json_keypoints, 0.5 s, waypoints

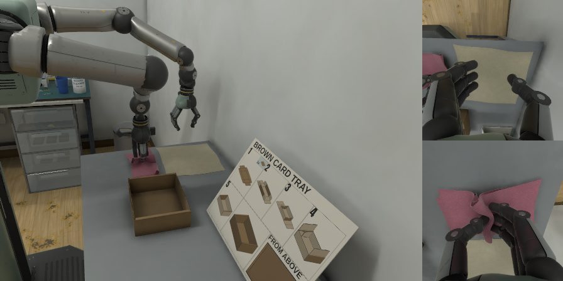R 436 42 33, 0 2 -100, 3 100 2, 3, tips 0 -15 143, 23 2 146, 0 6 146, -23 0 145. L 649 116 125, -2 0 -100, 100 -8 -2, 54, tips 0 37 145, 23 -35 146, 0 -35 147, -23 -35 146. Base. Camera 228 -1029 670, 39 80 -45, 91 -40 8
{"right": {"points": [435.5, 39.4, 153.1, 435.3, 30.6, 32.9, 436.1, 53.6, 33.4], "thumb": [0.0, -14.9, 143.3], "index": [23.0, 2.1, 145.9], "middle": [0.0, 5.8, 146.1], "ring": [-23.0, -0.4, 145.0]}, "left": {"points": [650.6, 115.4, 245.1, 685.4, 112.8, 124.5, 611.7, 118.7, 125.7], "thumb": [0.0, 36.8, 144.8], "index": [23.0, -35.0, 146.3], "middle": [0.0, -34.9, 146.6], "ring": [-23.0, -34.9, 146.4]}, "base": [0.0, 0.0, 0.000]}

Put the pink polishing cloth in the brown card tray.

{"right": {"points": [433.8, 17.6, 270.3, 433.5, 10.2, 150.1, 434.2, 30.2, 150.5], "thumb": [0.0, -11.1, 142.0], "index": [23.0, 0.2, 145.1], "middle": [0.0, 2.2, 144.8], "ring": [-23.0, -1.2, 145.2]}, "left": {"points": [650.1, 115.3, 245.4, 685.5, 112.7, 124.8, 610.9, 118.7, 126.0], "thumb": [0.0, 36.7, 144.8], "index": [23.0, -35.3, 146.3], "middle": [0.0, -35.3, 146.6], "ring": [-23.0, -35.2, 146.4]}}
